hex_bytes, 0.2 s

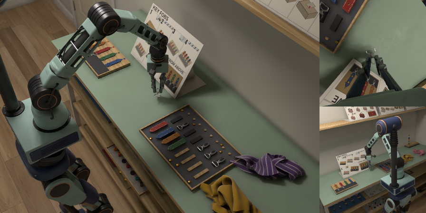R -12 1296 1361, -1 100 0, -100 -1 2, 17. Base. Camera 2211, 0 72 69, 100 0 0

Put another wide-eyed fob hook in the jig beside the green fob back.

7588E17F67FB8015F6EA6800800800
